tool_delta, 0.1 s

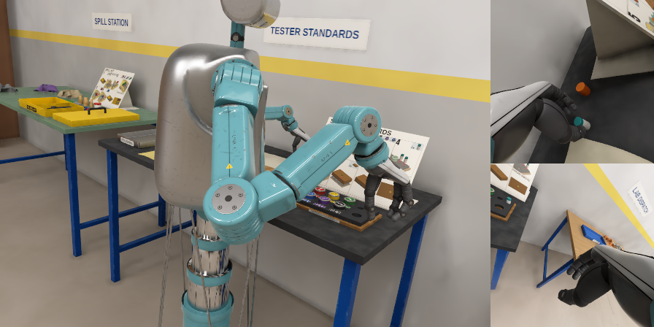R 316 325 750, 0 100 0, 97 0 24, 34, tips 15 23 125, 21 71 126, 4 72 125. L 305 495 1762, 0 100 0, -100 0 -10, 34, tips 15 -24 124, 21 -72 125, 4 -74 125. Base. Camera 548, 2 30 95, 100 -8 0

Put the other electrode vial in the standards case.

R500500500500500500501t500500500i500500500m500500500 L500500510500500500498t500501500i500501500m500502500 B500500500
